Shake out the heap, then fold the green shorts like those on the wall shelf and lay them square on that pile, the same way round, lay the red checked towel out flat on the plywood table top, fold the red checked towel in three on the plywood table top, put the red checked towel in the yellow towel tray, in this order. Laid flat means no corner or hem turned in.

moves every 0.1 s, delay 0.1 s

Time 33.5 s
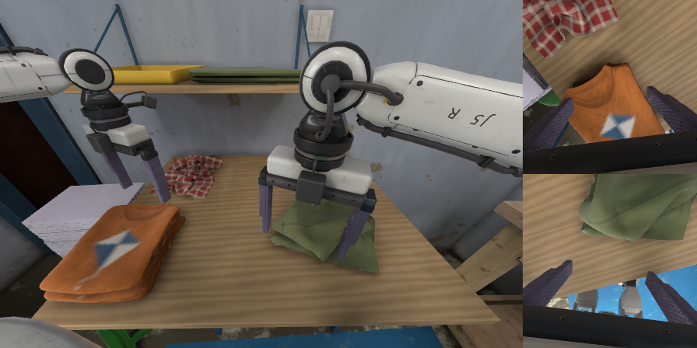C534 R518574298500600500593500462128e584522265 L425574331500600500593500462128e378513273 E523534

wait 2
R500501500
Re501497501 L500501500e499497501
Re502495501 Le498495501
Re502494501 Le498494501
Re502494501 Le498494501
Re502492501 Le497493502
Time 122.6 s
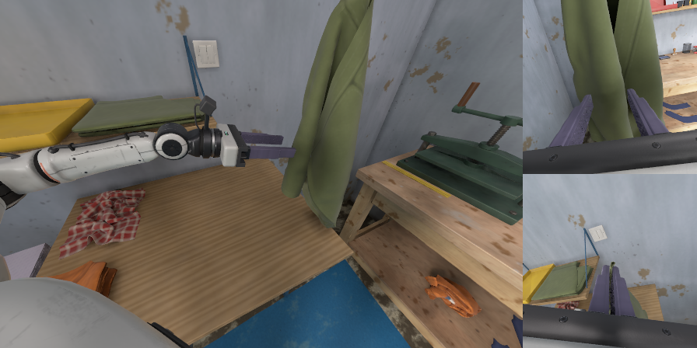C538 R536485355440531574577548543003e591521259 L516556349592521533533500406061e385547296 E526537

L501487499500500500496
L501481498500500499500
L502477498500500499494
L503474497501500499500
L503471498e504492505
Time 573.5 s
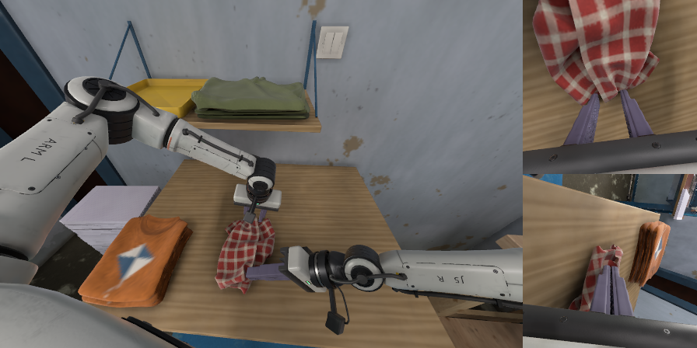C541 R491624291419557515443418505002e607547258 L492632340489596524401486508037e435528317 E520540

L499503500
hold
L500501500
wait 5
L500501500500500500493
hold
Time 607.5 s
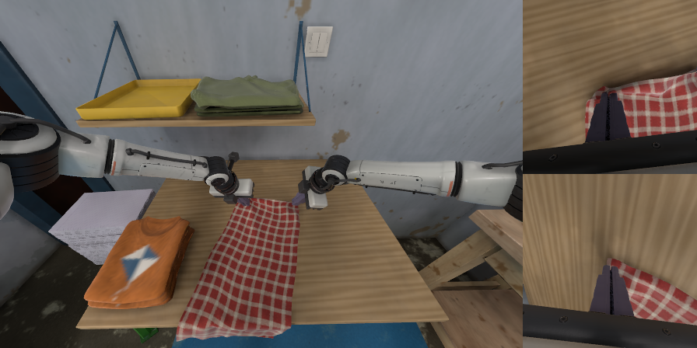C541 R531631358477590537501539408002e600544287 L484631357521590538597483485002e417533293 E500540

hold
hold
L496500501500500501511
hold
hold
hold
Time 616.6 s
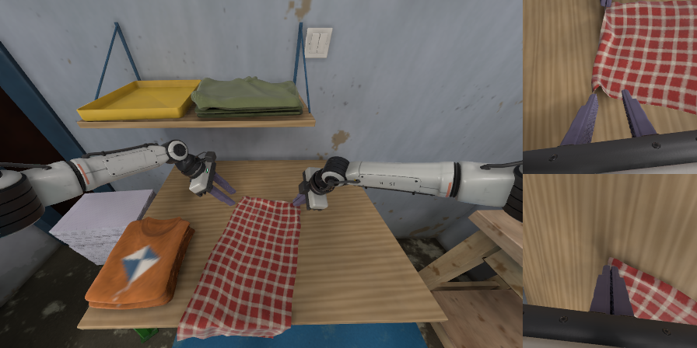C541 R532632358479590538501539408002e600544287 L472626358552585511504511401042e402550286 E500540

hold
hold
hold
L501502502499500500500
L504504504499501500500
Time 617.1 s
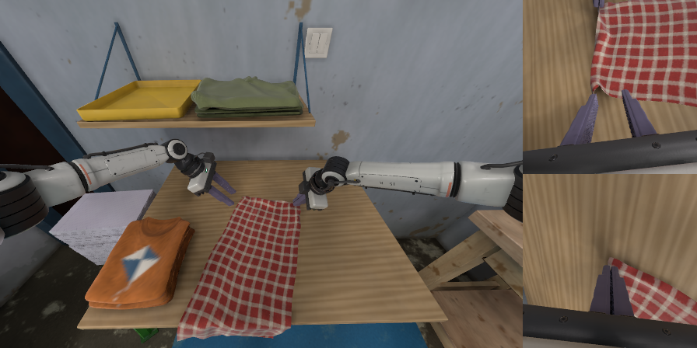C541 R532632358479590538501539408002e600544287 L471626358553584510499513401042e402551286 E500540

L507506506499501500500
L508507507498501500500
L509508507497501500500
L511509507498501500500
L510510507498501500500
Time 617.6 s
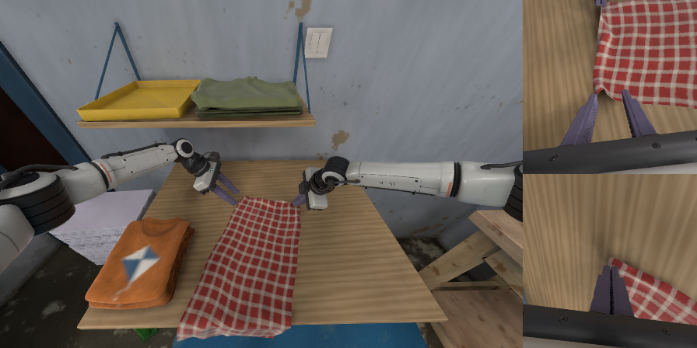C541 R532632358479590538501539408002e600544287 L475629361553584506497509400042e411554290 E500540

L509510507
L509511506
L508511505
L506509503500500501500
L504507502
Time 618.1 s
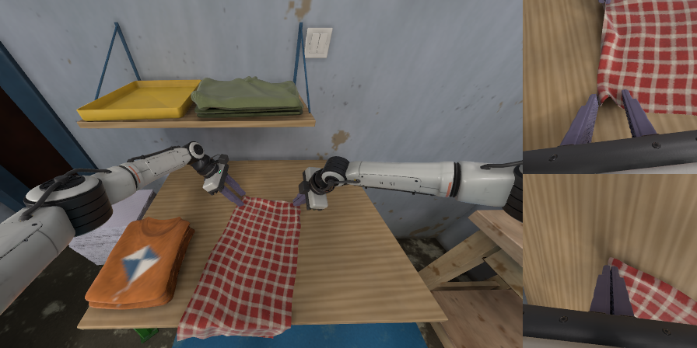C541 R532632358479590538501539408002e600544287 L480635364554584503496507400042e422558292 E500540

L502505501
hold
hold
L500504500
L500504500501500500493
hold
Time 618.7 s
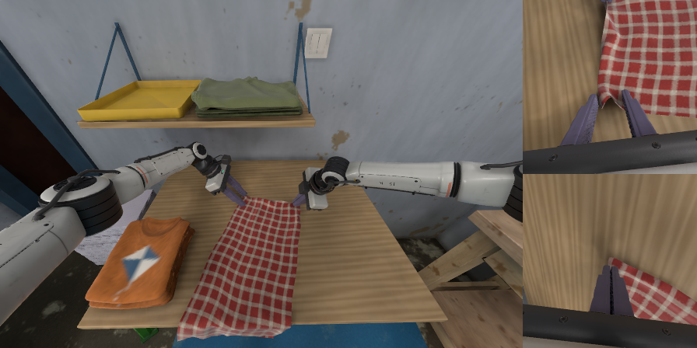C541 R532632358479590538501539408002e600544288 L481635365553585503495506400042e425559293 E500540

L500504501
hold
hold
hold
hold
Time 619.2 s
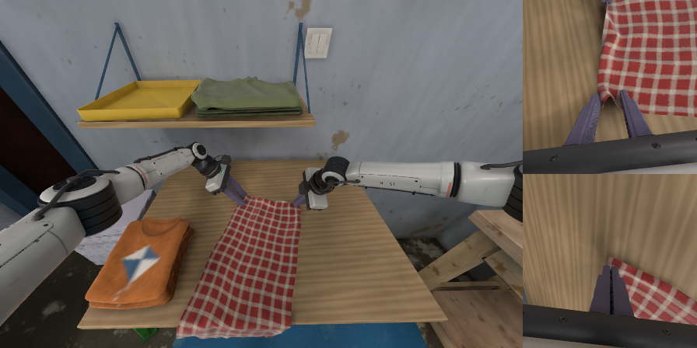C541 R532632358479590538501539408002e600544288 L481635365553585503495507400035e425559293 E500540

hold
hold
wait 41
L500504501500500500490
hold
hold
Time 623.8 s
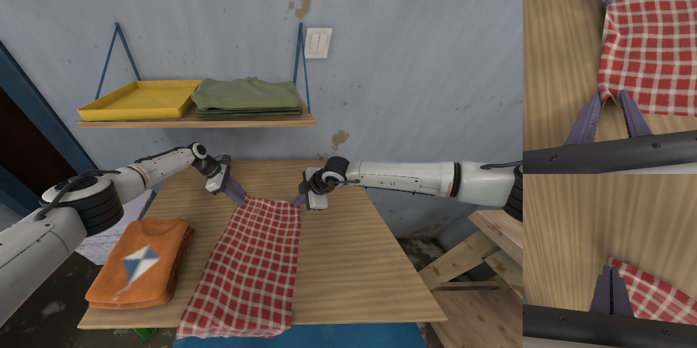C541 R532632358479590538501539408002e600544288 L481635365554584503495506400035e426559293 E500540

hold
hold
hold
L499503501501500501492
hold
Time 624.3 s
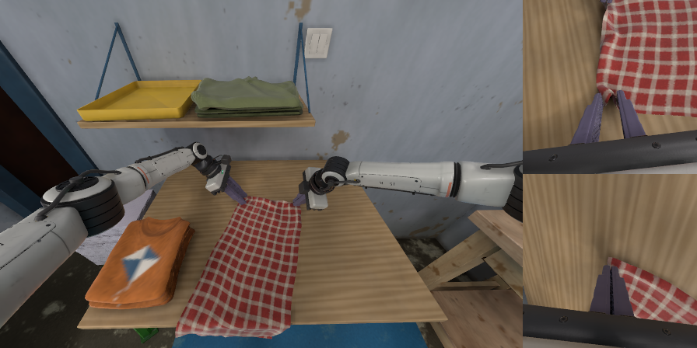C541 R532632358479590538501539408002e600544288 L481636365554584503495506400018e426559293 E500540

hold
L499503501
hold
hold
hold
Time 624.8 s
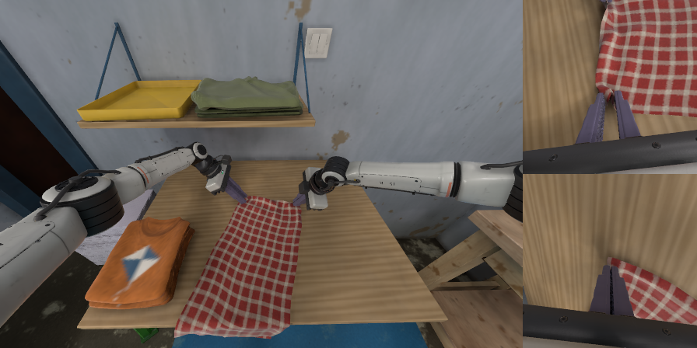C541 R532632358479590538501539408002e600544287 L481636365553585503495507400018e426559293 E500540

hold
hold
hold
hold
hold
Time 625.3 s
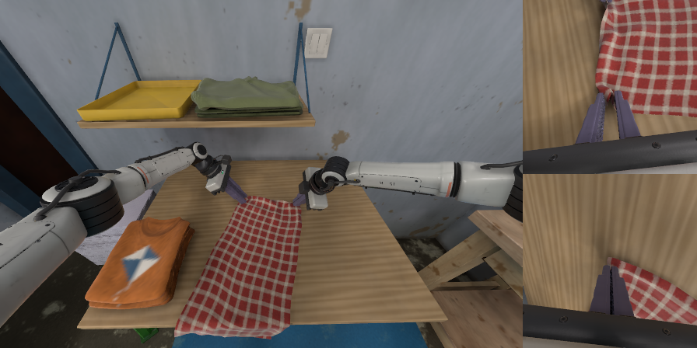C541 R532632358479590538501539408002e600544288 L481636365553585503495507400018e426559293 E500540

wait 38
L499503501500500500491
hold
hold
hold
hold
hold
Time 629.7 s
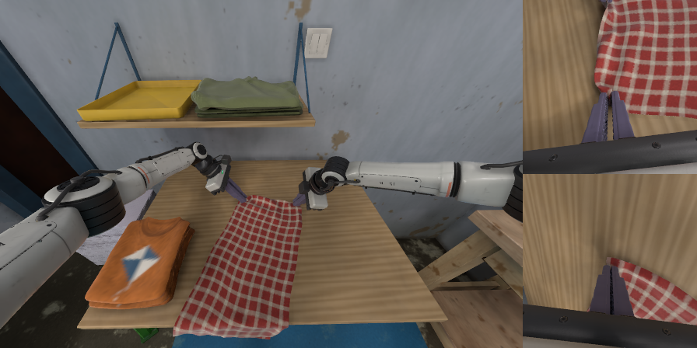C541 R532632358479590538501539408002e600544288 L481636365553584503495507400008e426559293 E500540

L500503501500499500495
hold
L499503501500500501500
hold
hold
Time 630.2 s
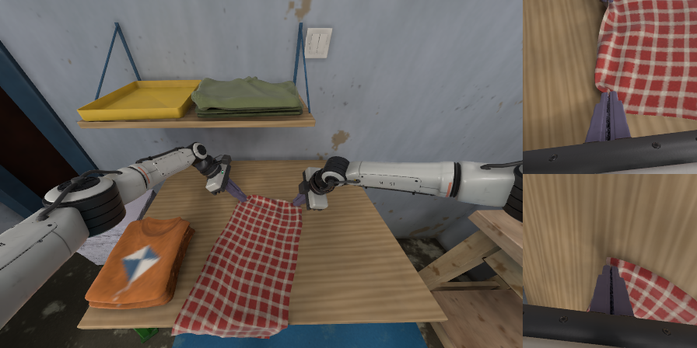C541 R532632358479590538501539408002e600544288 L481636366553584503495507400002e427559293 E500540

hold
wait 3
R500501504 L499502501502500500500
R500501508502500501500 L499501502503499501500
R500500512504499501500 L498500503506498501500
R500500515505499501500 L497499504509497501500e471492496
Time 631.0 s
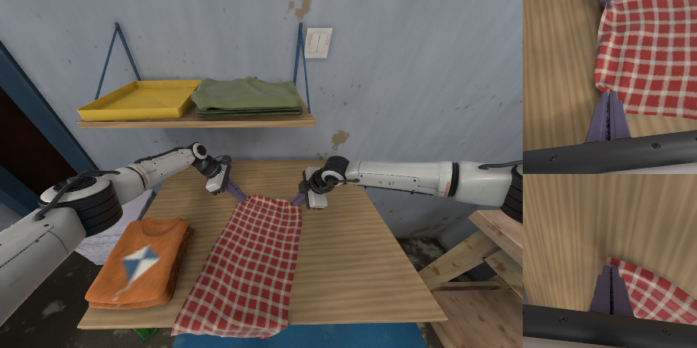C541 R532632360479590539501540408002e600545288 L481636366553585505496509400002e425559293 E500540

R499500518506499501500e494502504 L496498505511497501500
R499500521507500501500e495503503 L496497505512497501500
R500500523507500501500e494505503 L497496507512497501500
R501501523507499501500 L498497510512497502500
R501500523508499501500 L499497514513498502500
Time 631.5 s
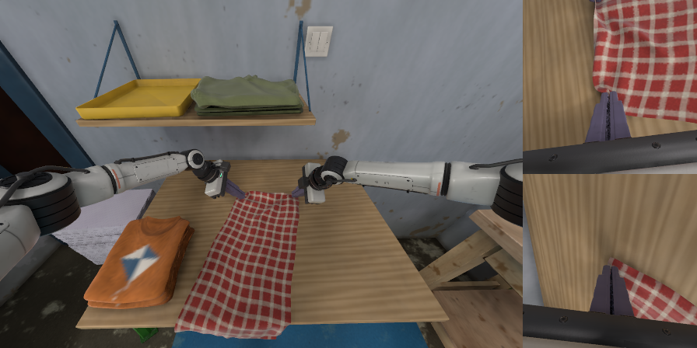C541 R532632370476585548501549413002e597546289 L479634369550583525501528404002e411554290 E500540

R500502522507499501500 L499499515513499502500
R500501523507499501500 L498498518513499503500
R500500524507500501500 L498499519513498503500
R500500523507500501500 L499499520512498502500
R500500523507500501500 L499500520511499502500
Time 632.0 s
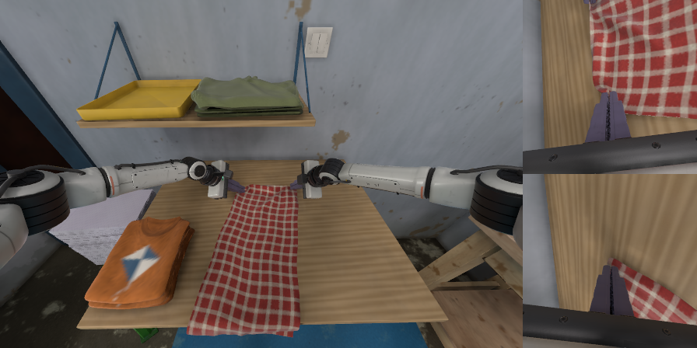C541 R532633382474577558501560420002e593550290 L478633377544577546501551414002e409552289 E500540

R500500522506500501500 L499500520511499502500
R501500521506500500500 L499500521511499501500
R501500519505500500500 L499500519509499500500e509503503
R501500516504500500500 L499500517508500500500
R500500513503500500500 L499499514506500501500
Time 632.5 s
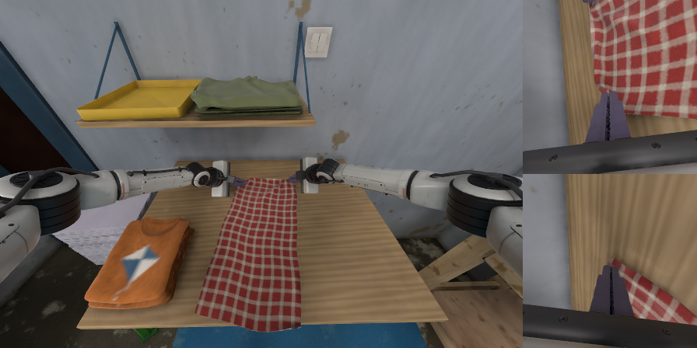C541 R532632394473571565501568427002e587555292 L478633388542568561501566425002e413554291 E500540

R501500510502500500500 L499500509503499501500
R500499505 L500501505502499500500
R500499502501500500500
hold
hold
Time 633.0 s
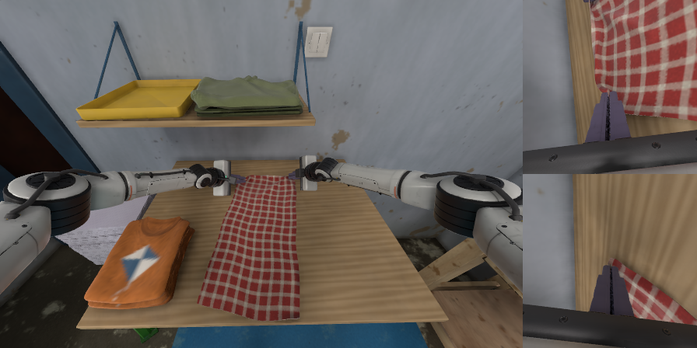C541 R532632398473568568501571429002e584556293 L478633392541564565501571430002e416555291 E500540

R500497498 L499497499
R500492496500501500500 L499494497
R500487494 L499491496499501501500
R499484491499501500500 L499488494
R499482489 L499486493499501501500
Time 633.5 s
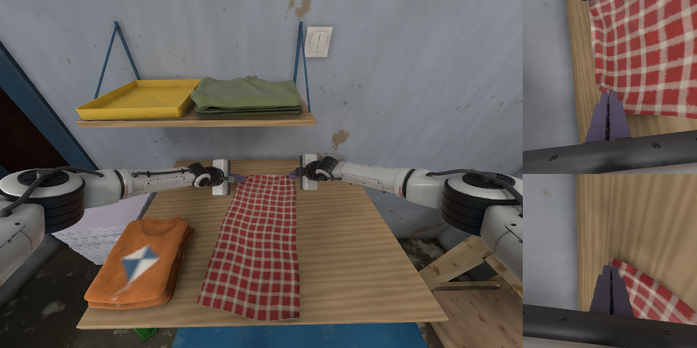C541 R531629397473568568501571429002e587554292 L477631391541564565501571429002e414553291 E500540

R498480487499501501500e514484496 L498486491498501502500
R498482484498502501500 L499486489498501502500
R498483482498501501500 L498487487498500502500
R497485479498500501500 L498489485498500502500
R497486477498500501500 L497490484498500502500
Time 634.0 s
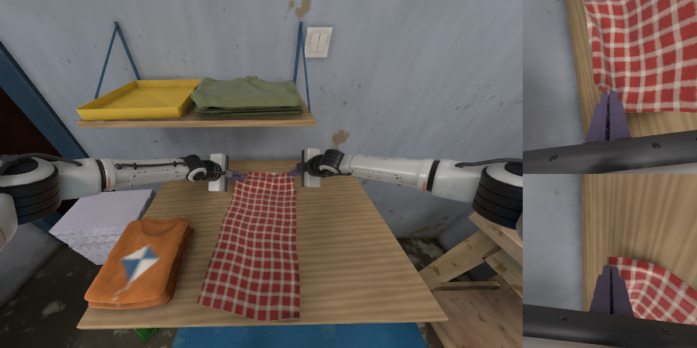C541 R531619389474570567498569427002e595547290 L477623386540567562498569427002e409546290 E500540

R497488477497501501500 L498491483498500502500e490487496
R497490476497501502500 L497493482497500502500
R496492475497500502500 L497494482497500502500
R497493474497500501500 L497495481497500502500
R497495474497501501500 L497496481497501502500
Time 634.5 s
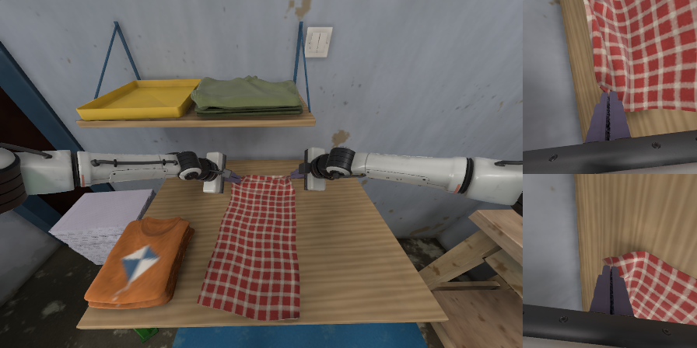C541 R529613375473572564496565424002e603543286 L475619377537571559496565424002e402540287 E500540

R496497473497501501500e510496493 L497498481497501502500
R496498473497500501500e510494493 L497499480497500502500
R497499473497500501500 L497499480497500502500
R497500473497501502500 L497500481497500502500
R496502473497501502500 L497501481497500502500
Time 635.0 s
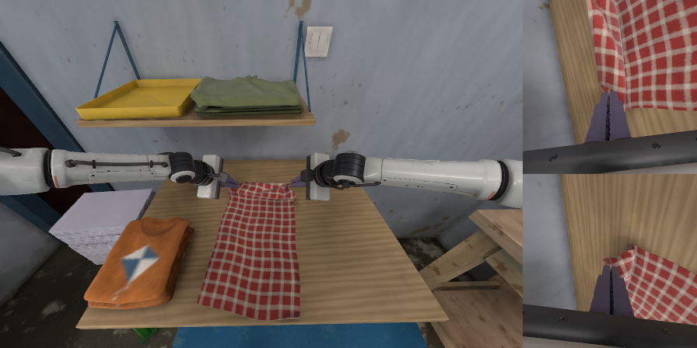C541 R527610361472575560494561421002e608540282 L474617366535576555493561421002e397536284 E500540

R496504473497500501500 L497503480497500502500
R497505474497499501500 L496504481497499502500e496495497
R497506474497500502500 L497504481497499502500
R497508473497500502500 L497505481497500502500
R496509474497500501500 L496507481497500502500
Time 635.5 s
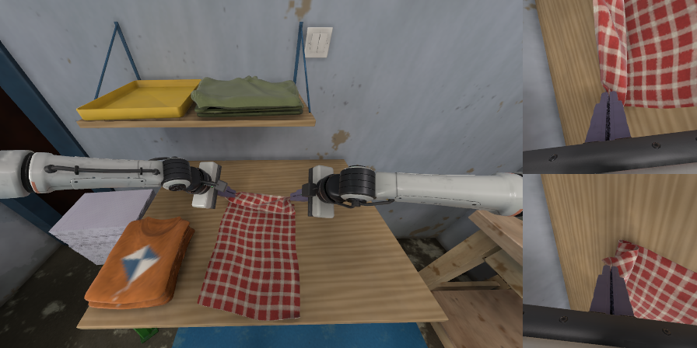C541 R526613346470577557492557418002e613542278 L472619355532580552492557418002e394535281 E500540

R496510475497500501500 L497508482498499502500
R497512476e504505496 L497510483498499502500
R498515477498499501500e503506496 L497510484498500502500
R497516478498499501500e503509496 L497512484498500501500
R497517480498499501500e504509496 L498513485498499501500
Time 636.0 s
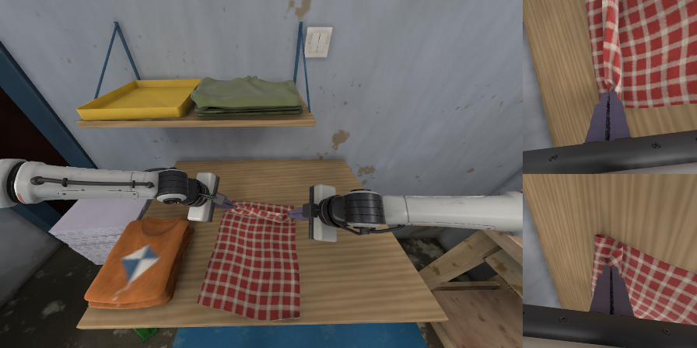C541 R524619332468578553491553416002e615546275 L471623345529583549490553416002e391536280 E500540

R499519483498500501500 L498514487498499501500
R499520485498500501500 L498514491498500501500
R499520489 L498515493
R499518493499500500500 L499513495499500500500
R500514495 L499510496
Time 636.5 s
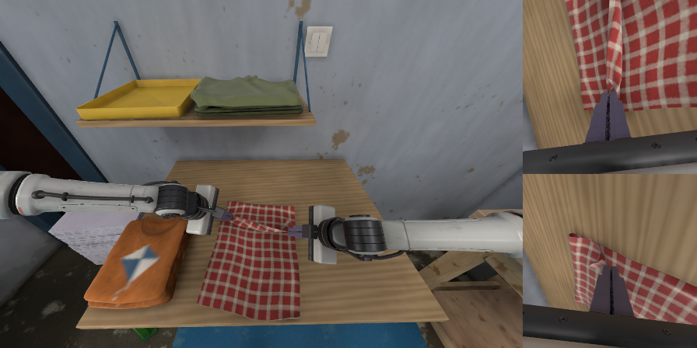C541 R523629324466579551491551414002e616552274 L470630339528584546490550414002e390540279 E500540

R500510497 L499508498
R500506499
R500502499
hold
hold
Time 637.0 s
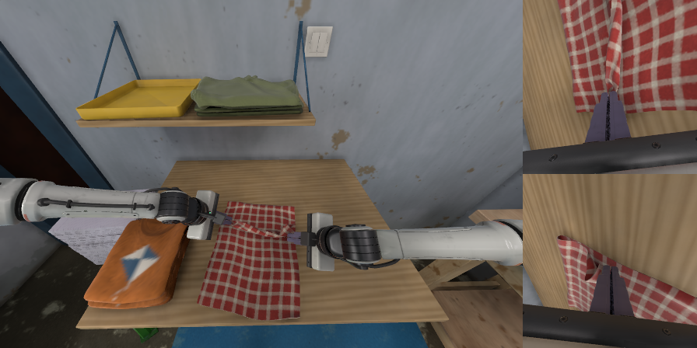C541 R523634322466580550491550414002e615555274 L470634338528584546491550414002e390542279 E500540

hold
R501497503 L500499503
R501494507 L500498506
R502492511500501499500 L501496508501500501500
R502489514501501499500 L501495510e505493505
R502486517 L501493513501500500500
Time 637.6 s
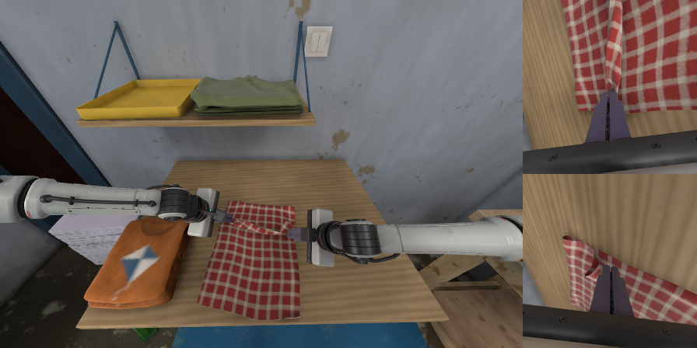C541 R523631325467580550491550414002e615553274 L470633340528584546490550414002e391541280 E500540

R502484519501500500500e498488504 L502493515501500500500
R503484520502500499500e497487505 L502493515502500500500
R503484520502501499500e497487505 L502492516
R503483521502501499500 L502491516502500500500
R503483522502501499500 L502491516502500500500
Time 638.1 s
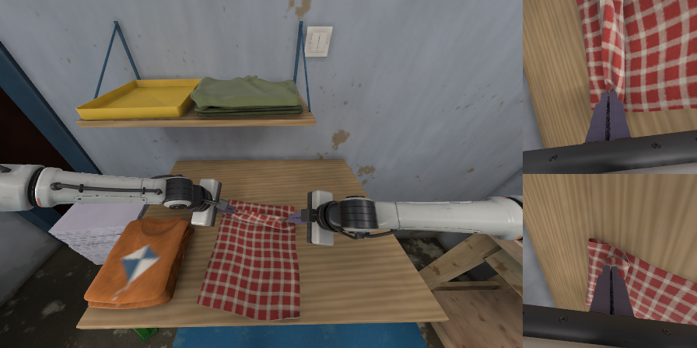C541 R524624335468579553491553416002e614547277 L471629348528583548490552415002e394538282 E500540

R503484523503501499500 L501491515502500499500
R503484523503501499500 L501491515502500499500
R504485522503501499500 L501491515503501499500
R504485522503501498500 L502490515503501498500
R504485523503500498500 L501490516503501498500
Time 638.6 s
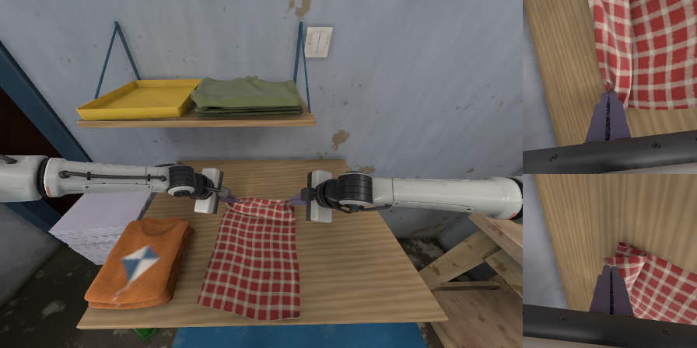C541 R525616346470577556491556418002e612543279 L472625355529581551491555417002e396537283 E500540

R503487523503501499500 L501491516503501499500
R504490524503501499500 L501492516503501499500
R505494525503501499500e494495506 L502493516503500499500
R504496525503501499500 L502496516502500498500
R503499522503501499500 L501498517502501498500
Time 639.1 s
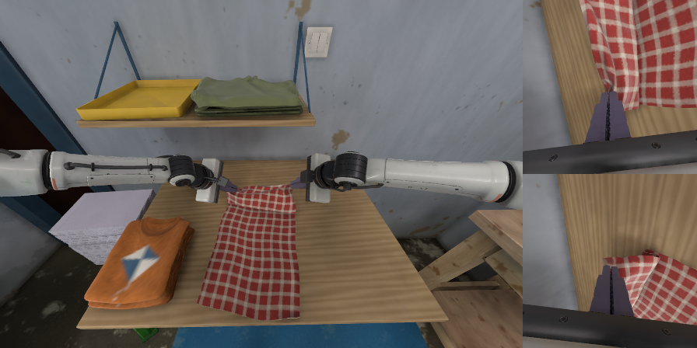C541 R527609361473574561491561421002e608540282 L473619365533577555491560421002e398537284 E500540

R502501516 L501499516503501499500
R502502509 L502500514503501499500
R501504498 L501501509
R499506487499500500500 L500502503
R498507479498499501500 L499503496500500501500
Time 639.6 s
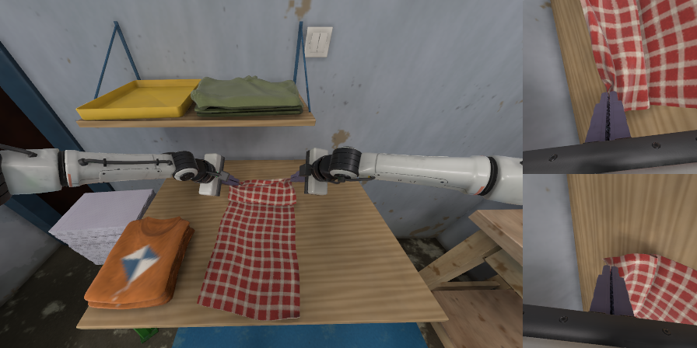C541 R528609367474573563491563423002e606541284 L474619373536574557491563423002e400538286 E500540

R497507476 L498504491498499502500e499495499
R496507474498500501500 L498504486497498502500
R497507474498500501500 L498505484498499502500
R497509474498499501500e507502494 L497506483498499502500
R497511475497499501500 L497507483497499502500
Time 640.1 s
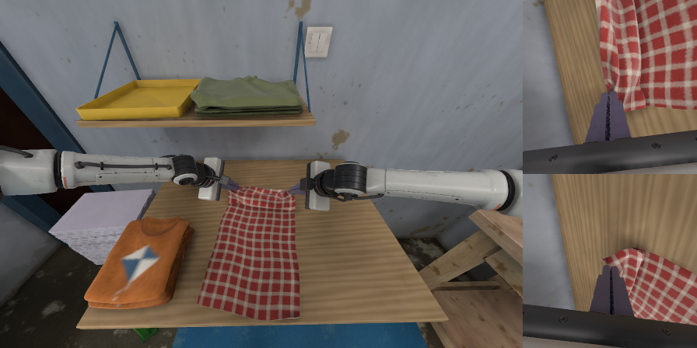C541 R526613354472575560491561421002e610543280 L473621367534576555491561421002e399537285 E500540

R497512477497499501500 L497507484497498502500
R497514477498499502500 L497509485498499502500
R497515478498500502500 L498510486498499502500
R497516479498500501500 L498511486498499502500
R497517479498499501500 L498511486498499502500
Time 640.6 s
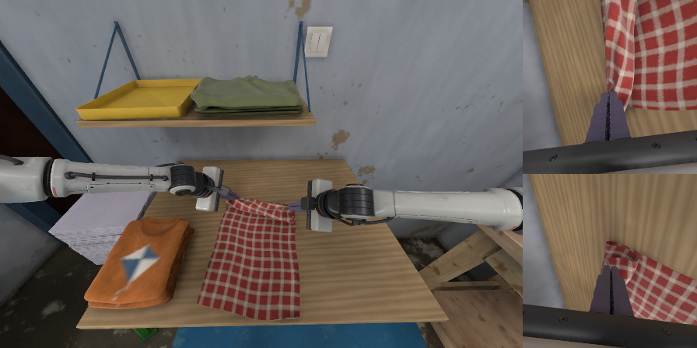C541 R525620341469576557491557418002e613547277 L472625358530579553491557419002e397539284 E500540

R497517478498499501500 L497511486498499502500
R497516479498500501500 L498510486498499501500
R498515480498500501500e502506497 L498510487498499501500
R499513482 L498509489
R499511484499500500500 L498508491499500501500
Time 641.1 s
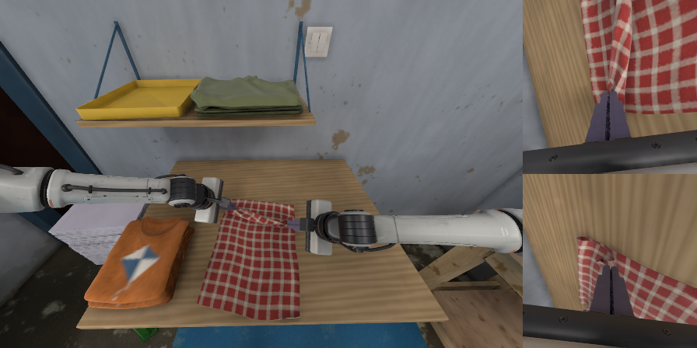C541 R523629330467577554490554417002e614553275 L471631351528582550491554416002e395541282 E500540

R499509487 L498506493
R499507491 L498505495
R500504495499500500500
L499501500
hold
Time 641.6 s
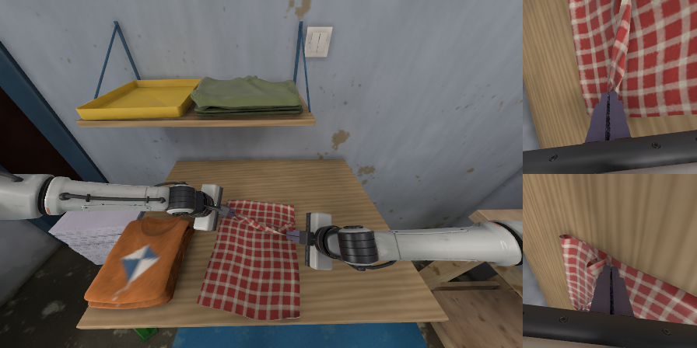C541 R522633324467578553490553416002e614556274 L471634347528583549491553416002e394543282 E500540

hold
R501500496499499500500 L498500497499500500500
R501500492 L497500493498500501500e498494499
R501500490498499501500 L497499492e498494499
R501500490498499502500 L497499492499499501500
R501500491498499501500 L497501491498499500500
